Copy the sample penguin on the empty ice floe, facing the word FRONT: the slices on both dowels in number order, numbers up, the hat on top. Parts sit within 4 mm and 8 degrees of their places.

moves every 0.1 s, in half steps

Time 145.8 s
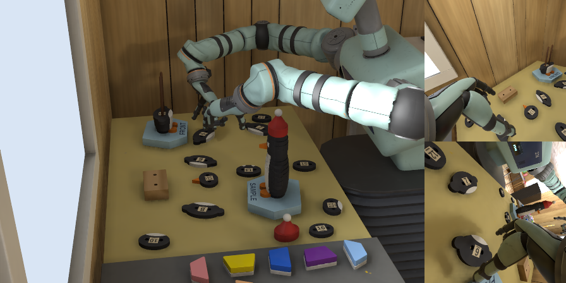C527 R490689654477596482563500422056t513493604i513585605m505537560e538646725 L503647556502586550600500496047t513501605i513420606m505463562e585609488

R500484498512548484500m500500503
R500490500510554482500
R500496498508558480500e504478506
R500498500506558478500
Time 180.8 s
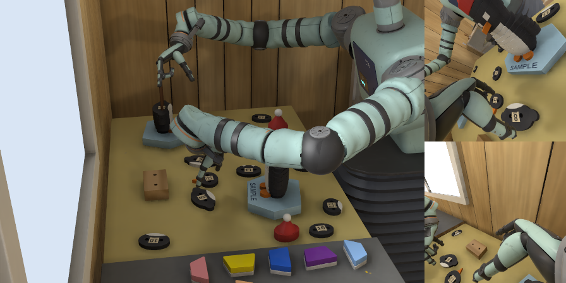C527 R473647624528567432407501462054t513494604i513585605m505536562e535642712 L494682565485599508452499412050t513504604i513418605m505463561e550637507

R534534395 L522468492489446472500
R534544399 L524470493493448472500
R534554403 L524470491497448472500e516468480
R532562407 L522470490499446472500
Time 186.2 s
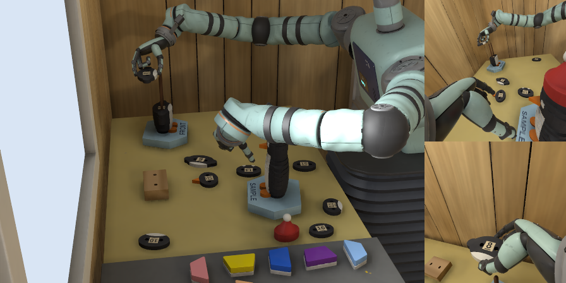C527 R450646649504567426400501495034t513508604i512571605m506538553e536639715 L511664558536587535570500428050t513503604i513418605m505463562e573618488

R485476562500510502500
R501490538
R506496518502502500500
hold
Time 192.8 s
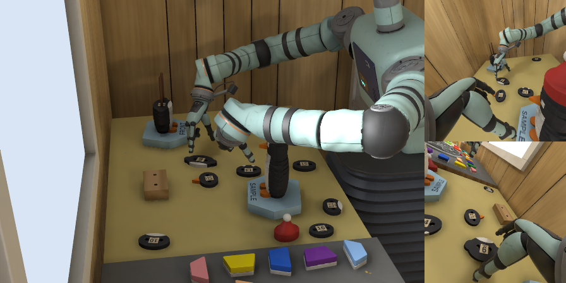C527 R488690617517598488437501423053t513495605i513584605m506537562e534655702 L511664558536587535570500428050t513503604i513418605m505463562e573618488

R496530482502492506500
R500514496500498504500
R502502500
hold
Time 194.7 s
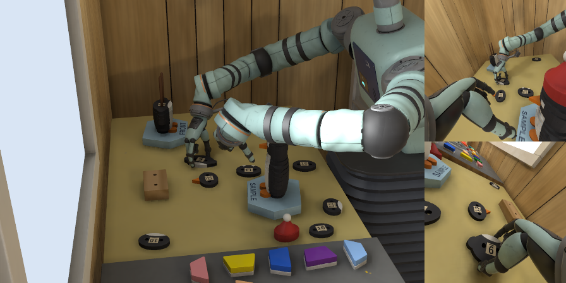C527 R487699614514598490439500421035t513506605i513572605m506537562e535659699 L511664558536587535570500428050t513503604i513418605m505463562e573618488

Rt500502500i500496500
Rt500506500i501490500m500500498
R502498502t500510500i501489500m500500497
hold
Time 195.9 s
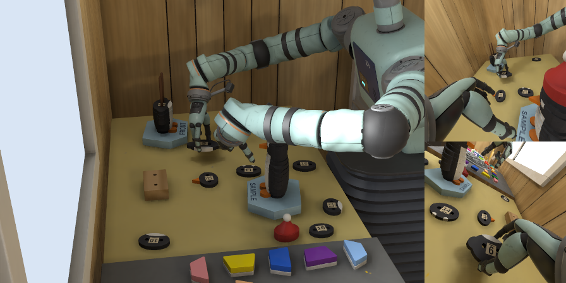C527 R490689620516599495467500405034t513507605i512570605m506537555e533654702 L511664558536587535570500428050t513503604i513418605m505463562e573618488

R525498541500436498500m500501498
R527498543498436498500
R529498547500436500500
R531498551500436500500
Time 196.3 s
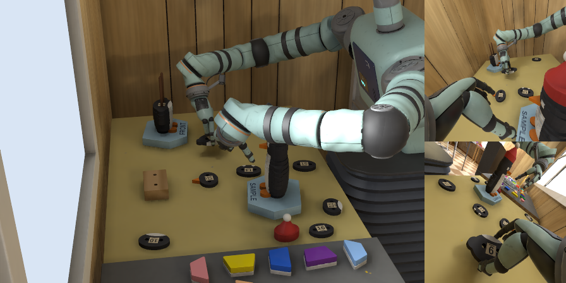C527 R496689630516599502515500401035t513507605i512570605m506538553e533653703 L511664558536587535570500428050t513503604i513418605m505463562e573618488

R531496551500436498500
R529496545502436498500
R527504539502440500500
R523516535502450498500
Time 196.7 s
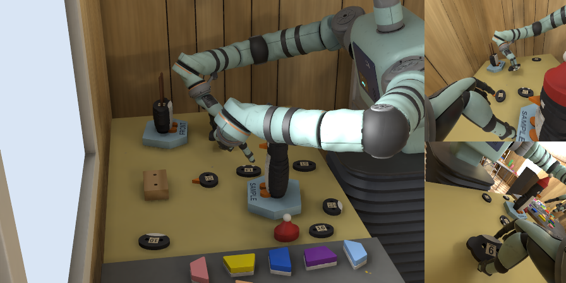C527 R502690639514599509557500418035t513507605i512570605m506538553e532651703 L511664558536587535570500428050t513503604i513418605m505463562e573618488

R515530524502464498500
R512542514500478500500
R506536506
R504522502
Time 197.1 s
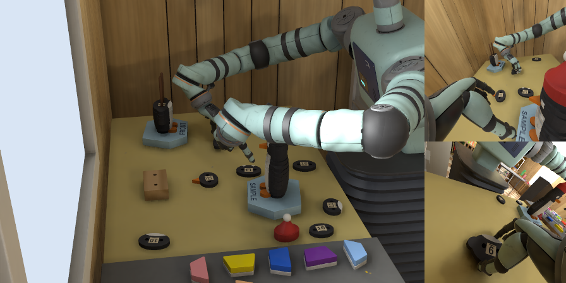C527 R503698642513599511568500426035t513507605i512570605m506538553e533654701 L511664558536587535570500428050t513503604i513418605m505463562e573618488

R504508502
R502500502
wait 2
R502498500t501508500i501492500
Rt500503500i500497500
Rt500499500i500501500
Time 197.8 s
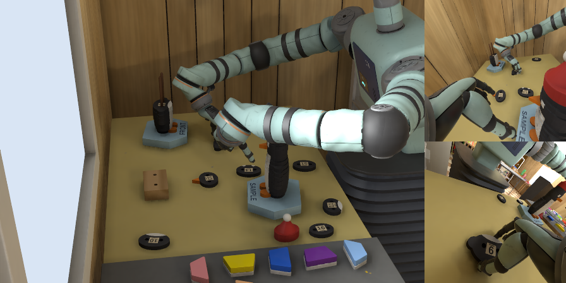C527 R503699642513599511568500426036t513506605i513571605m506538553e533655701 L511664558536587535570500428050t513503604i513418605m505463562e573618488

Rt500499500i500501500
R502492502t500498500i500502500
R502486502t500498500i500502500
R502468500t500495500i500506500m500500501
R502452500502502498500t500490500i500511500m500499504
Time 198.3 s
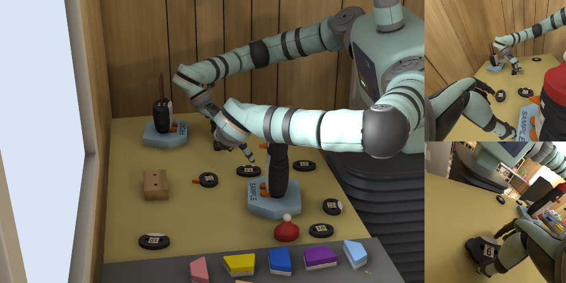C527 R503696641513599511568500426041t513503605i512574605m506538553e533653701 L511664558536587535570500428050t513503604i513418605m505463562e573618488

R502452502502512496500i500510500m500498506
R500462502504526494500m500499506
R500476502506540490500m500500505
R500486502506552488500
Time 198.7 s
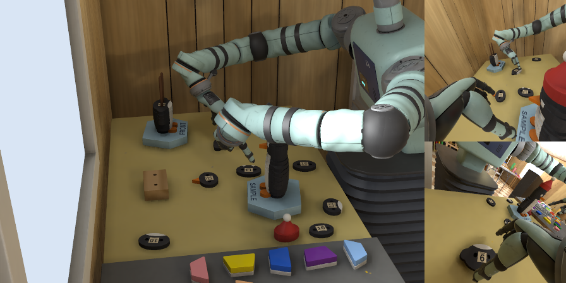C527 R503688641519597512553500415054t513494605i512584605m506536560e533648705 L511664558536587535570500428050t513503604i513418605m505463562e573618488

R500494504506558486500m500500502
R500500504504560484500
R500500504502562484500
R500500506500560484500e527514533
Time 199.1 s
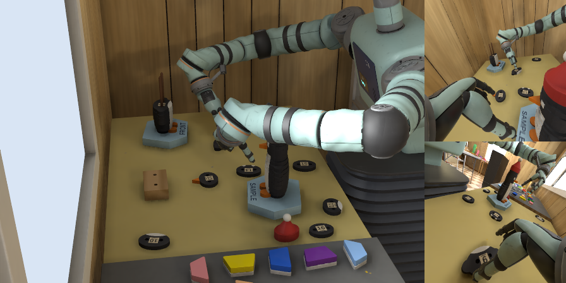C527 R503688642534594503510500400054t513494605i512584605m506536562e537649712 L511664558536587535570500428050t513503604i513418605m505463562e573618488

R500500506498560484500
R500502504498562484500
R502502506496560484500
R502500506492560486500
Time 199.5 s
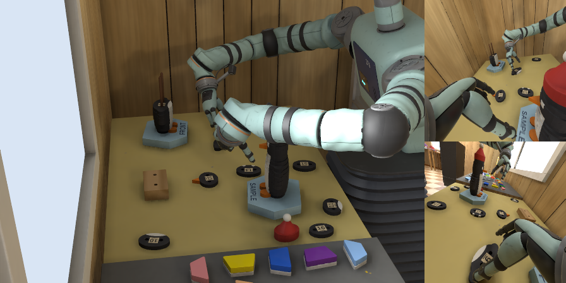C527 R503688642543589484464501407054t513494605i512584605m506536562e545651721 L511664558536587535570500428050t513503604i513418605m505463562e573618489

R502500506490562486500
R504502506490560486500
R504502506488560488500
R504502506488560490500
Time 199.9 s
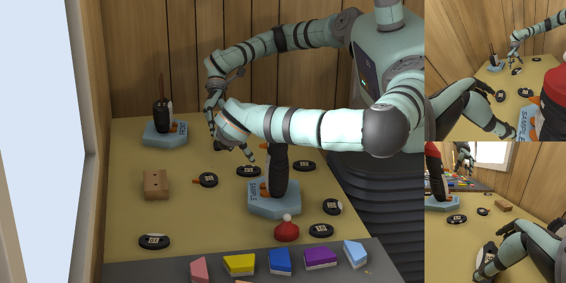C527 R503689642538582458426500433054t513494605i512584605m506536562e554650730 L511664558536587535570500428050t513503604i513418605m505463562e573618489

R504500506488556492500
R506500504488552494500
R506500502488544496500
R506502502488540498500
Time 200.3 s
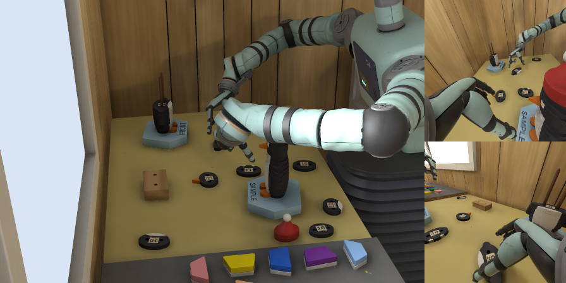C527 R503689643522576439406500466054t513494605i512584605m506536562e561648736 L511664558536587535570500428050t513503604i513418605m505463562e573618489

R506502502490540498500
R506504502490540498500
R506512502488542500500
R506518502488542500500
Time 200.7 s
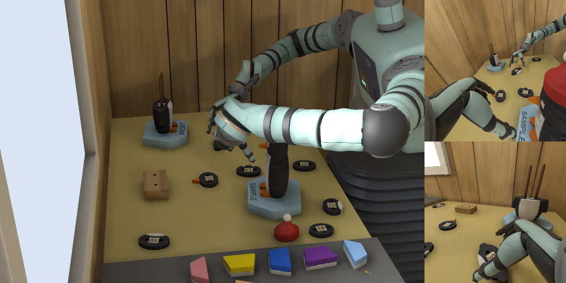C527 R504691643503570429400500496054t513494605i512584605m506536562e569659736 L511664558536587535570500428050t513503604i513418605m505463562e573618489

R504520502492532500500
R502522500496520502500
R502516500
R502504500500502500500
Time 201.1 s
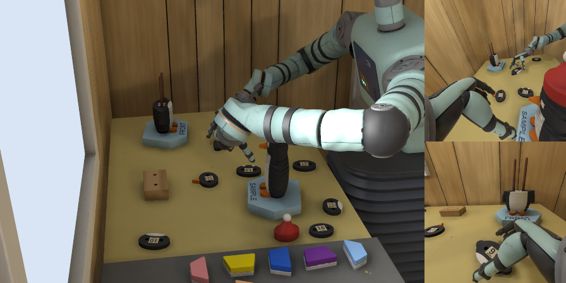C527 R504695643491567426401500512054t513494605i512584605m506536562e576670732 L511664558536587535570500428050t513503604i513418605m505463562e573618489

hold
hold
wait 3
R500498498
hold
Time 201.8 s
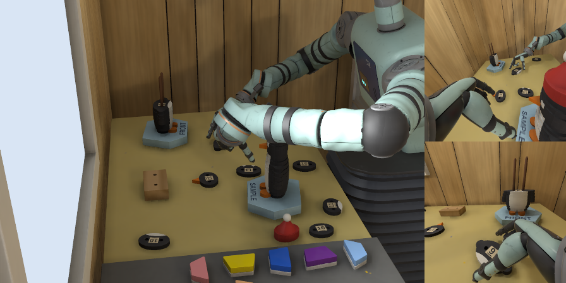C527 R504695643491567426401500512054t513494605i512584605m506536562e576671732 L511664558536587535570500428050t513503604i513418605m505463562e573618489

hold
hold
R502510500500502500500t500506500i500496500 L486506490494504508500
R502522500500504500500t500511500i500490500 L469514475488510514500
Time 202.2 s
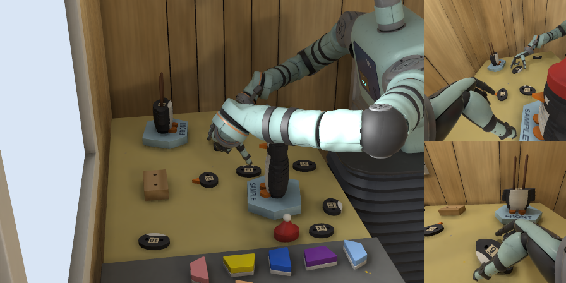C527 R504697642490567426401500513049t513497605i512581606m506536562e576672731 L508665556533589531568500427050t513503604i513418605m505463562e572618489

R500518500t499511500i500490500 L451524463482518522500
R500508500t499510500i500490500 L435532453475524529500
Rt500501500i500499500 L427540446473526535500
Rt500505500i500495500m500500499 L423542442473526537500
